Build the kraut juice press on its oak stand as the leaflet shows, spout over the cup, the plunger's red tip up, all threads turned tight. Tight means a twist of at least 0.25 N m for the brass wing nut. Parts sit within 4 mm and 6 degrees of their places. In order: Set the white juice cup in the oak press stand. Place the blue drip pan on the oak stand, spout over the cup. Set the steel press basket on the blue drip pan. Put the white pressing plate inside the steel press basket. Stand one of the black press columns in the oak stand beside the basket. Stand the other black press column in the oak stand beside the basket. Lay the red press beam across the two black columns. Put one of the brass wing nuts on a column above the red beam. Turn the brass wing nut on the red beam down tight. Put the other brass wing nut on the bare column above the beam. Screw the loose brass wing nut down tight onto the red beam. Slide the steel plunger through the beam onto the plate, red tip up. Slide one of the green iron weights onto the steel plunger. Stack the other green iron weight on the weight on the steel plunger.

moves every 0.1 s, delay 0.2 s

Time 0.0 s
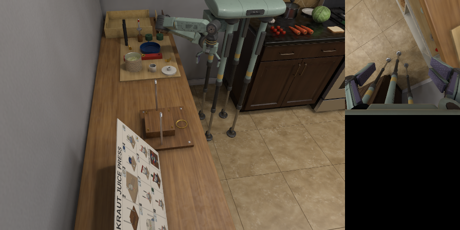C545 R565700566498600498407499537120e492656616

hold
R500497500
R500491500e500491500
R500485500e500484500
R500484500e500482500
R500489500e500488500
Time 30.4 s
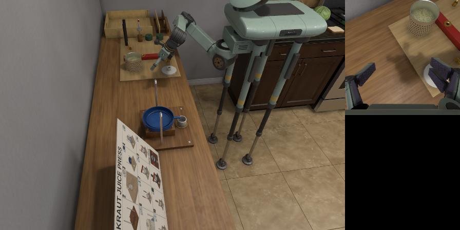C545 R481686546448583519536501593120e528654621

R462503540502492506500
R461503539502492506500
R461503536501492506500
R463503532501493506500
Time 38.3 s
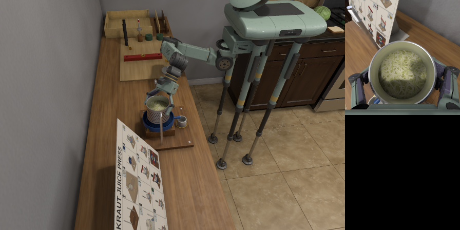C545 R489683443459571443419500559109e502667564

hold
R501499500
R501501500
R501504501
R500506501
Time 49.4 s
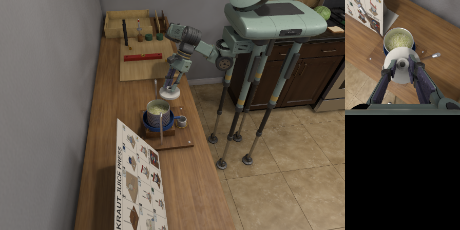C545 R502665458465588467430499572029e510648558

R479507483499492500500
R486506492500495500500
R492505497
R496504499500499500500
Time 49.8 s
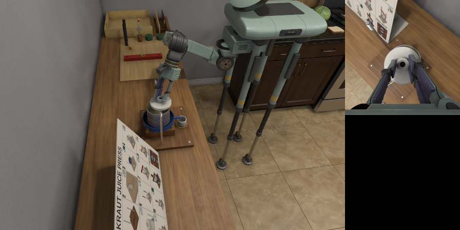C545 R493668447471588463421500561029e509652552

hold
hold
R500500501
hold
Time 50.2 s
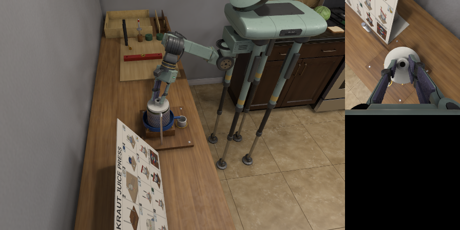C545 R491670446472588463419500559029e508653551

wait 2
R500501501
R499502501
R499505501
R500508501
R500514500499500500500
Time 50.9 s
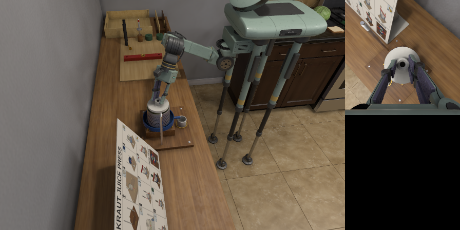C545 R491670447472588463419500559029e508653552

R500518500
R500517500
R500511500
R500506500
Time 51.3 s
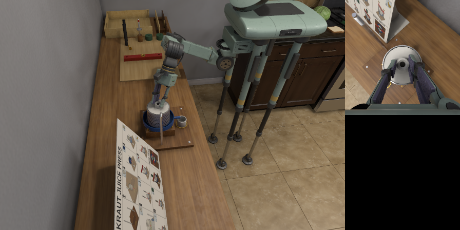C545 R491676447472588462419500559029e506656554

hold
hold
R500501500500500500521
hold
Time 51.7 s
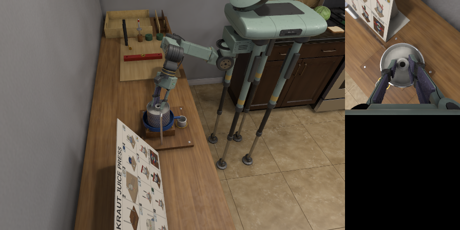C545 R491679447472588462419500559029e506658555

hold
hold
hold
hold
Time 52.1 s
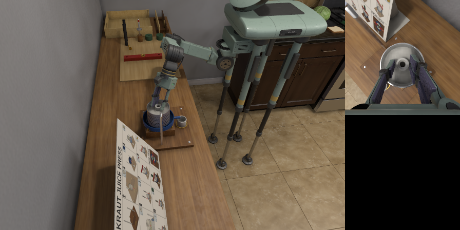C545 R491679447472588462419500559040e505658555

hold
hold
R503489505e501498501
R507478510
R509476511500501500500
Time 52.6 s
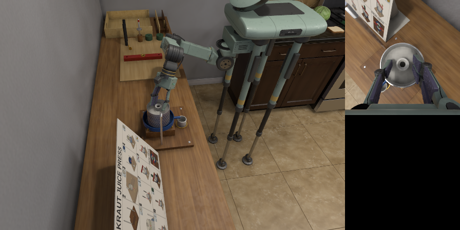C545 R491679447472588462419500559050e505658555

R510478511500502500500
R513476518499507501500
R515472528499512501500
R513473539498514502500
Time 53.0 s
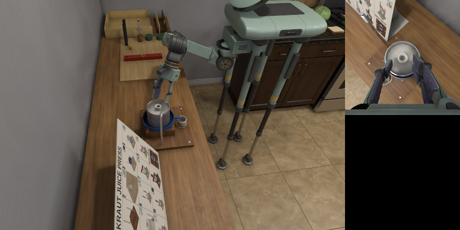C545 R495670451471588462420500560050e507654557

R508478546498515502492
R501483552498516502500e506490538
R496488553498516502500e506495539
R491493553499515502500e507498540
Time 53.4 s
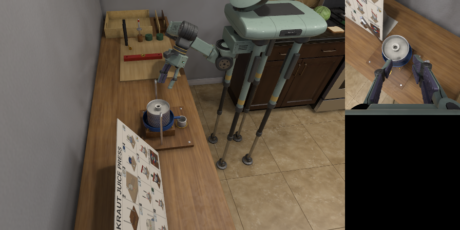C545 R500659467461586466434500575050e511645568

R488496554500514502500e508501541
R486498554500513502500e508505540
R484501554499513502500
R482503552499512501500
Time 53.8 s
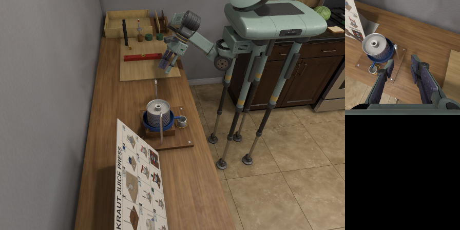C545 R497655490451583473452500588042e514645586

R481503552500512501500
R480504551500511502500
R480505551500511502500
R480506550500510502500e523505538
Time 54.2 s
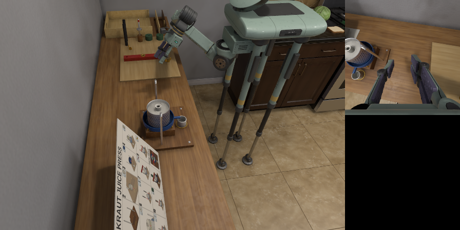C545 R489656516444581483471500596042e520650608

R479506550500510502500e526504537
R478507550500510502500e521511531
R477508549500510502500e516517527
R477508549501510502500e523508527
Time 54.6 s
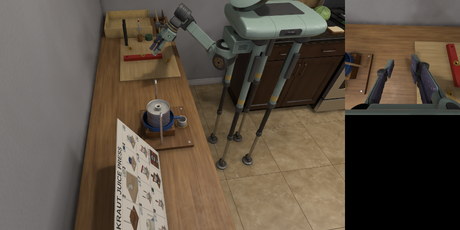C545 R482658536440579490484500599042e528653621

R478507550501510501500e530500526
R478507549500509501500e525505522
R477508548500509502500
R476509547500509502500
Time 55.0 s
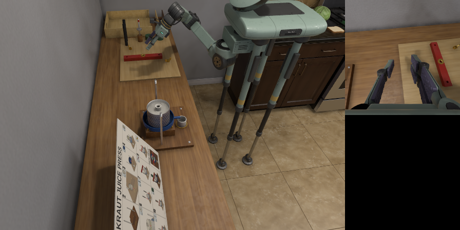C545 R472661558437578499499500600042e538657632

R477509548501509502500
R477509548501509502500
R476509548500510502500
R476509548500510502500
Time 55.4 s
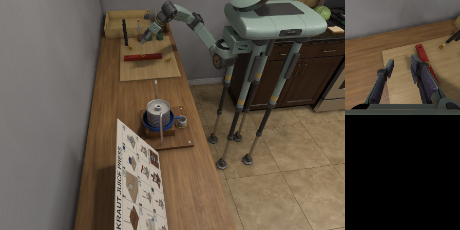C545 R462665579436576508512500599042e545662640

R476508547501509502500
R476508548501509502500
R476508548501509502500e502510504
R476508548501509502500
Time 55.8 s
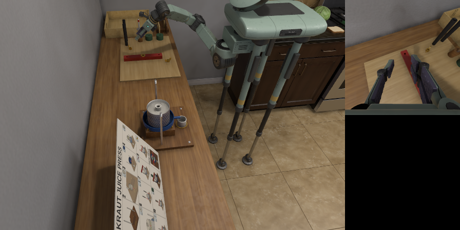C545 R452669600436575517526500597042e550666643

R476507547501509502500
R476508548501509502500
R475507548501510502500
R475506547501510502500
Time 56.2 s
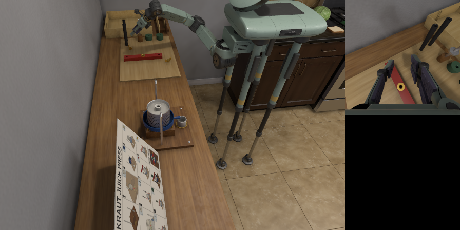C545 R440673625437573528540500592042e549670644

R476506548501510501500
R479505543501508501500
R482503535501507502500
R487502523501505502500
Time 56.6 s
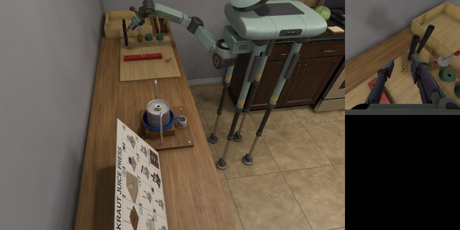C545 R431676643441572536552500586042e546670643

R492501514500504501500
R495501506
R496502502
hold
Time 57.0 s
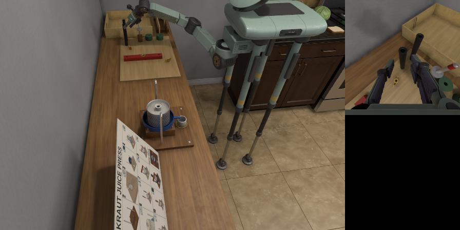C545 R426677655443571541559500581042e542670640

hold
hold
R500500500
hold
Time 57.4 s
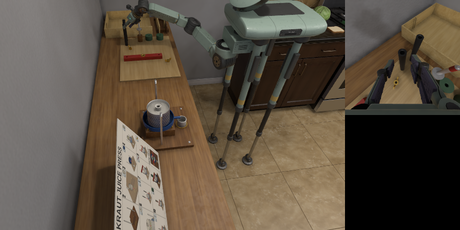C545 R425678656443571541559500581042e542671640

hold
R495507503
R489514507501500501500
R485519510
R485518510500500500500
R489514508
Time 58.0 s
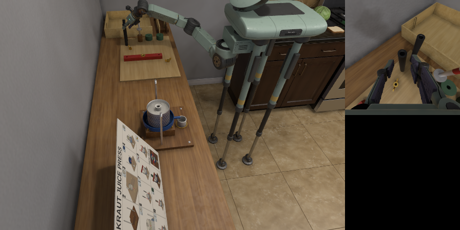C545 R422681657443571542559500581042e540672640

R492510506
R496505503
hold
hold
